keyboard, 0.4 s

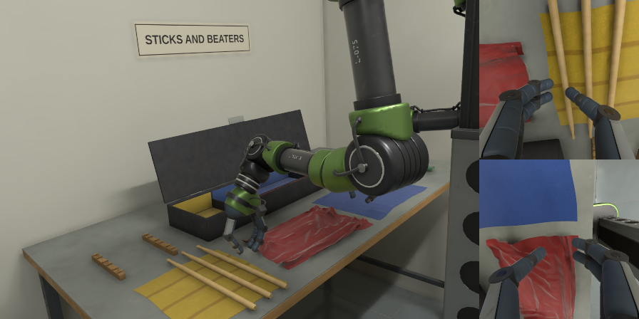R 341 412 1111, 0 100 0, 67 0 -74, 39, tips 0 -29 145, 12 28 147, -12 28 147. L -18 431 866, 0 100 0, -88 0 -48, 18, tips 0 18 146, 12 -17 146, -12 -17 146. Base. Camera 1295, -2 24 97, 100 8 0

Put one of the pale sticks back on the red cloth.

R> d2 r7 w3 L> a10 f20 s2 q11
